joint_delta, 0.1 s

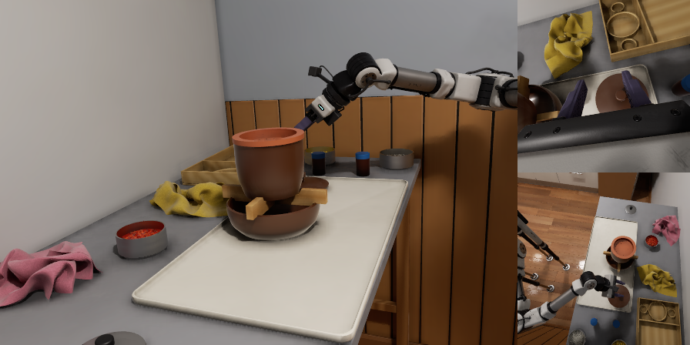R joints 46 85 -77 112 -124 67 46, 847 136 166, 71 30 -64, 39 -92 0, 56. Torso joints 565. Camera 92 984 375, 71 -66 -26, -69 -71 -8

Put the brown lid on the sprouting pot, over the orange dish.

R522464456494459458487500
